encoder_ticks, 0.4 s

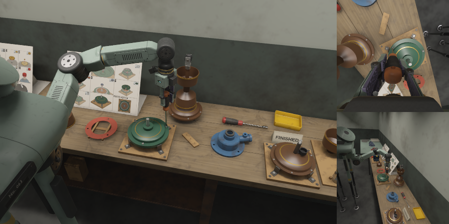R joints -9 114 84 83 67 98 -143, 663 -323 225, 1 0 -100, -91 42 -1, 31. Torso joints 595. Base. Camera -224 -529 934, 74 16 -65, 22 -98 1
1947,3348,3002,2996,2806,3166,424,31,595,0,0,2048

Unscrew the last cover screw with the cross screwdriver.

1953,3336,2983,2985,2818,3190,606,21,595,0,0,2048
